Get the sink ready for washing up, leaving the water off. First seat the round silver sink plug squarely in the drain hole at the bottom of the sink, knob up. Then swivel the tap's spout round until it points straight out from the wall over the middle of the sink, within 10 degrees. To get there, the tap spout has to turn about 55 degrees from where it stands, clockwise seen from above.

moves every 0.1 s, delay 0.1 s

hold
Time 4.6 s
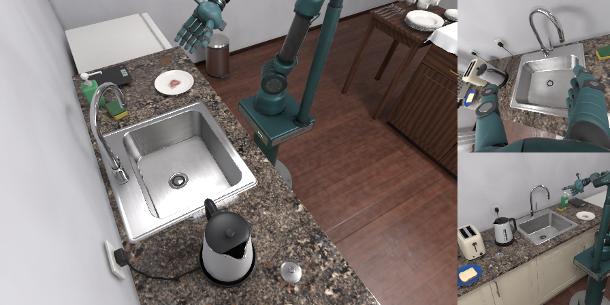C552 R466633471452553431444542571126t500424645i535574647m512574647r488574647l465574647

Ri500503499l500503499
Ri500511495l500511495
Ri500517491l500517491
Ri500520489l500520489
hold
Ri500513491l500513491
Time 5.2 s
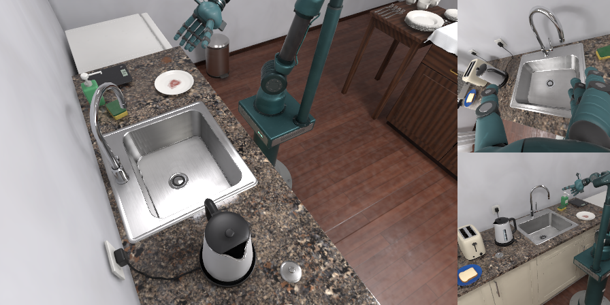C552 R466633471452553431444542571126t500424645i535592638m512574647r488574647l465592638

hold
hold
R501501499i500504496l500504496
R504503492501498500500t500504500m500496500r500496500
R508506482502496499500t500507500m500493500r500493500
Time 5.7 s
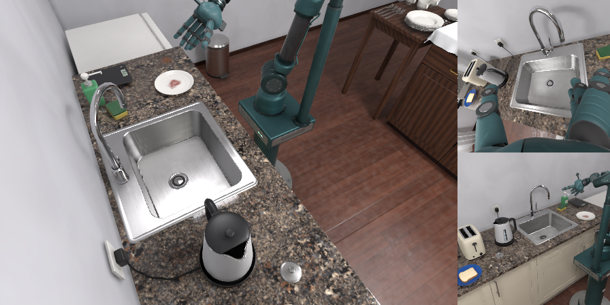C552 R466633471452553431444542571126t500424644i535600632m512574647r488574647l465600632

R513510473502494498500t500510500m500490500r500490500
R517512466503492498500t500511500m500490500r500490500
R520514460503490499500t500510499m500489499r500489499
R523516457504490499500t500508499m500489499r500489499
R524517456504490498500t500506500m500489500r500489500
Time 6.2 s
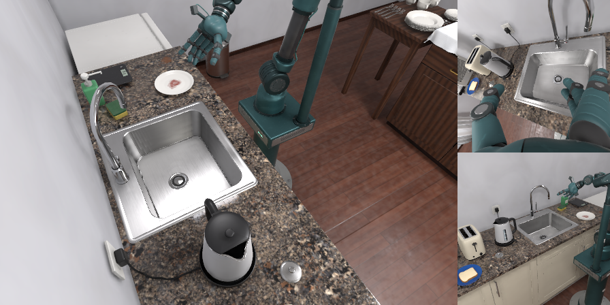C552 R474640454463558428436540565103t500437645i535599633m512558647r488558647l465599633

R525516455503489498500t500506499m500490500r500490500
R525516456503489499500t500507499m500489500r500489500
R525516457504490500500t500508499m500488500r500488500
R525517457504491500500t500509500m500488500r500488500
R526517456504492500500t500510500m500488500r500488500
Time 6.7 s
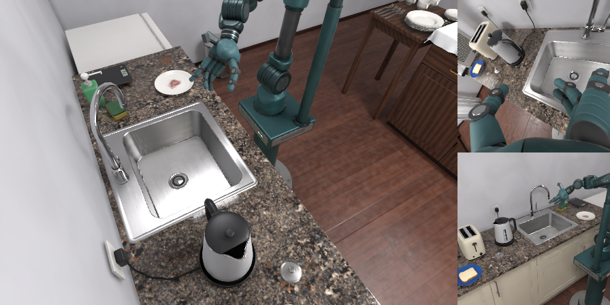C552 R488648430478564427425537555079t500445644i535599633m512542646r488542646l465599633

R527517456504492500500t500510500m500489500r500489500
R527517456504492500500t500511500m500495500r500495500
R527517457504493501500t500511500m500496500r500496500
R527518458504494502500t500510500
R528517458504495502500t500511500
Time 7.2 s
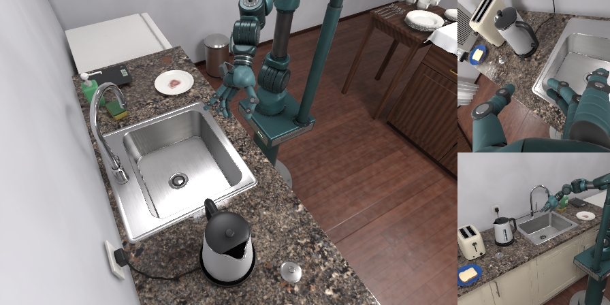C552 R503658407487570430418532547056t500457645i535599633m512531647r488531647l465599633

R529517458504495502500t500502500m500497500r500497500
R531517459504495503500t500509498i500502498m500491498r500491498l500502498
R531517459504496504500t500502500i500504496m500499500r500499500l500504496
R532517460504497504500t500505500i500504496m500502500r500502500l500504496
R532517460504497504500i500502498l500502498
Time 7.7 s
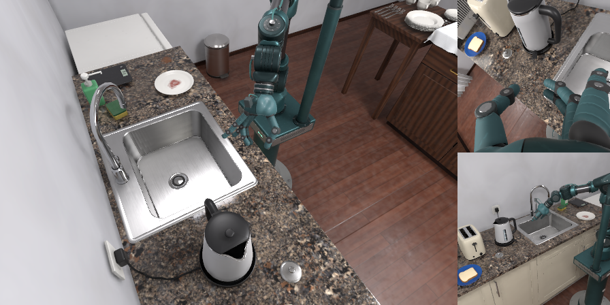C552 R519667385489575435413523542043t500465644i535598633m512526646r488526646l465598633

R533516461503497504500
R533517460503497505500i500505496l500505496
R533517460503497505500
R532518460502497506500
R531518460502497506500
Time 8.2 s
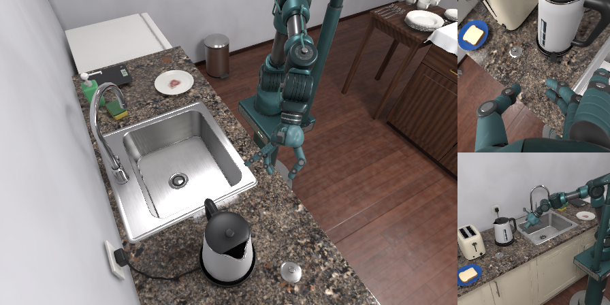C552 R536676364485578439409513539044t500467644i535600632m512530646r488530646l465600632

R529519459502497506500
R525520457502497506500
R521520456501497506500
R515522454501496506500
R509524453501496506500
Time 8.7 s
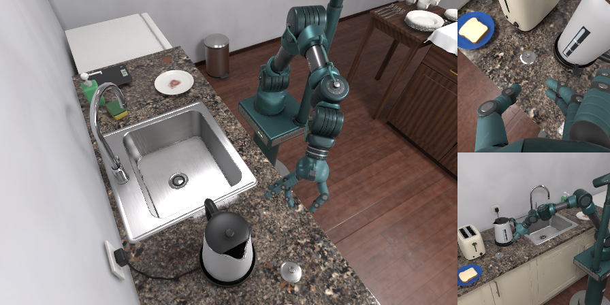C552 R550687342480578441406501534044t500467644i535602630m512530646r488530646l465602630

R500528454501496505500
R495529457501496505500
R490530463500497504500
R489528471500498503500
R490523480
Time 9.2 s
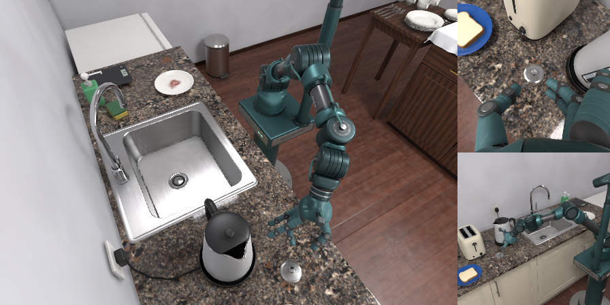C552 R548701320477578442404492528044t500467644i535602630m512530646r488530646l465602630

R494519487
R497509494
R499504498
hold
hold
R498507495504500498500t500502500m500499500r500499500
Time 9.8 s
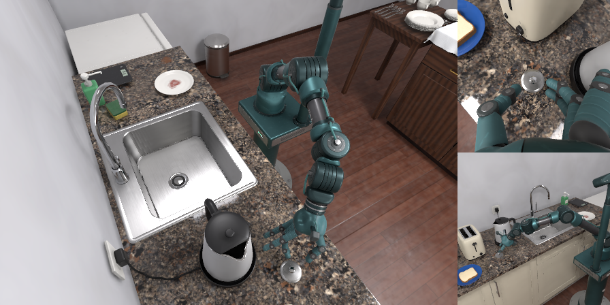C552 R546708315477578442404491527044t500467644i535602630m512530646r488530646l465602630

R495515490509500497500t500505500m500496500r500496500
R492523487512499496500
R493524487512499495500t500505500m500496500r500496500
R495523491509500496500t500505500m500496500r500496500
R499518496t500505500m500496500r500496500
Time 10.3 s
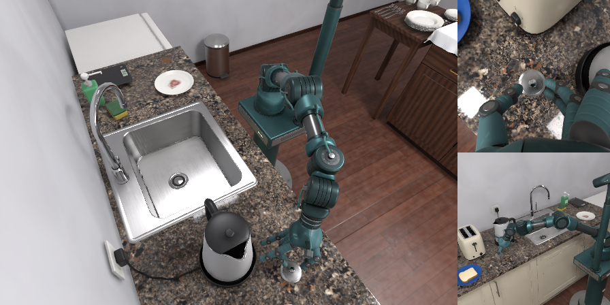C552 R543716310482587454403493525037t500471644i535602630m512526646r488526646l465602630

R500511499t500505500m500496500r500496500
R500508500t500502500m500499500r500499500
R499504500t500508498i500499501m500494499r500494499l500499501
Rt500502500i500501499m500498500r500498500l500501499
R500501500t500505499i500500499m500497500r500497500l500500499
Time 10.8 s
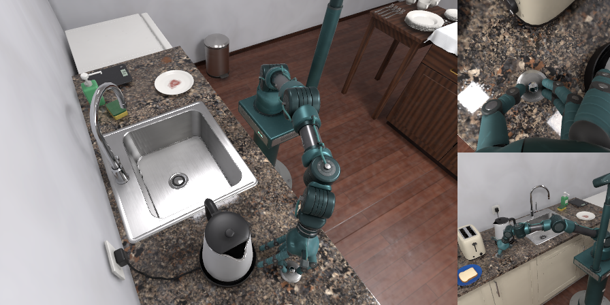C552 R543722309483589457403493525028t500476644i535601630m512522646r488522646l465601630

Rt500506498i500497503m500496499r500495499l500497503
Ri500495504m500497499r500496499l500495504
Rt500509497i500495504m500494498r500493498l500495504
R500501500500499500500t500513496i500495504m500492498r500489497l500495504
Rt500512496i500493505m500492498l500493505
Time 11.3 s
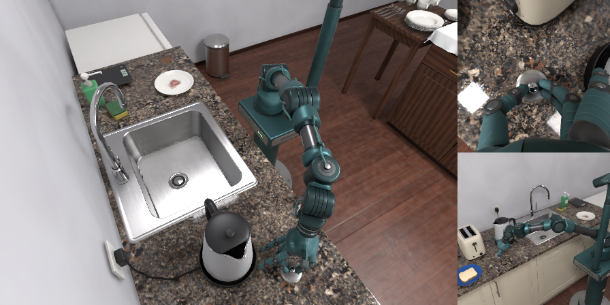C552 R543722309483589457403493525019t500481643i535596635m512517645r488520646l465596635

Rt500512496m500492498r500491498
Rt500507498m500492498r500499501
Ri500496503l500496503
Rt500507498i500496503l500496503
Rt500508497m500491497
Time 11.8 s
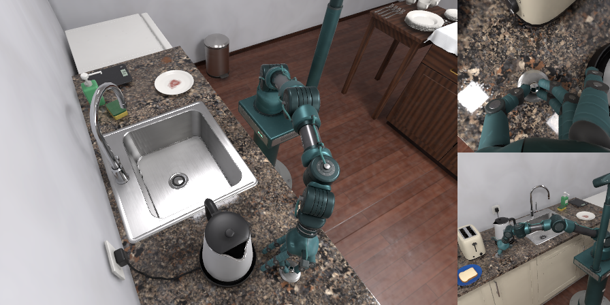C552 R543723309483589457403493524012t500484643i535589640m512516646r488512645l465589640

R500499500i500501500l500501500
R500494500
R501488501499501500500
R504480505498502500500
R509473509497502501500
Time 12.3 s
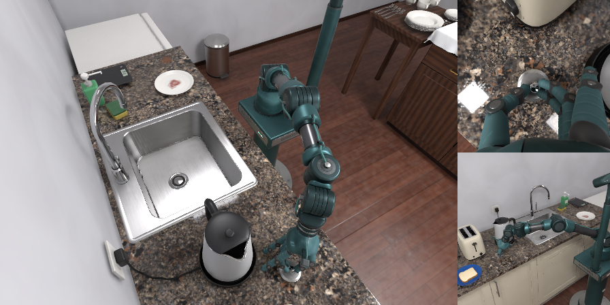C552 R543720310483589457403493525012t500484643i535587641m512516646r488513645l465587641

R513472513497502502500
R516477516497502502500
R512486512498502501500
hold
R500501500500500500500
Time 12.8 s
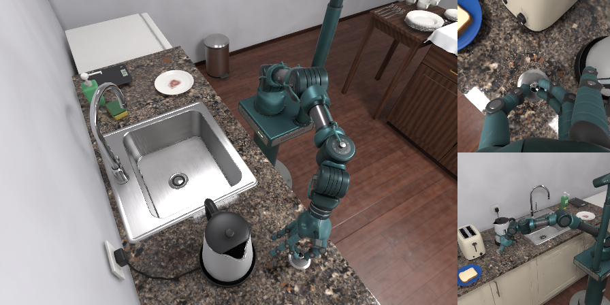C552 R549708316479586453405493529012t500484643i535587641m512516646r488513645l465587641

hold
R500499500
hold
hold
R508495509498501501500
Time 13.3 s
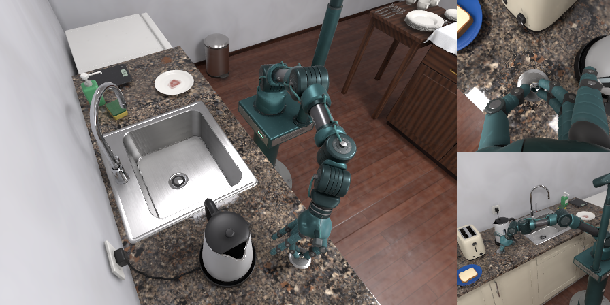C552 R549708316479586453405493529012t500484643i535587641m512516646r488513645l465587641

R516490519496503502500
R520487532494505503500t500509497m500489496r500498499
R515491541494508503500t500508498m500490497r500499500
R504491548494508503500t500509497m500489496r500498499
R491494551495508503500t500510496m500488495r500497499
